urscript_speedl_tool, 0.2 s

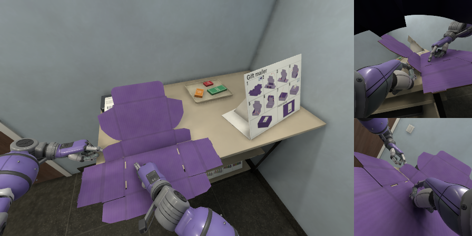R -121 553 213, -22 92 31, -52 -38 77, 0, tips 33 78 94, 29 111 121, 5 41 64, -10 38 59. L -342 543 281, 51 86 -6, -76 43 -48, 0, tips 33 -78 94, 29 -110 121, 5 -40 64, -10 -38 59. Base. Camera 1358, 0 72 70, 100 0 0

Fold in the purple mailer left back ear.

speedl(in_tool([0.000, 0.000, 0.000, 0.00, 0.00, 0.00]), a=5) # right
rq_move(255) # right
set_thumb([0.000, 0.000, 0.000]) # right
set_index([0.000, 0.000, 0.000]) # right
set_middle([0.000, 0.000, 0.000]) # right
set_ring([0.000, 0.000, 0.000]) # right
speedl(in_tool([0.153, -0.029, -0.013, -0.01, -0.30, 0.01]), a=5) # left
rq_move(255) # left
set_thumb([0.000, 0.000, 0.000]) # left
set_index([0.000, 0.000, 0.000]) # left
set_middle([0.000, 0.000, 0.000]) # left
set_ring([0.000, 0.000, 0.000]) # left
set_base([0.000, 0.000, 0.00])
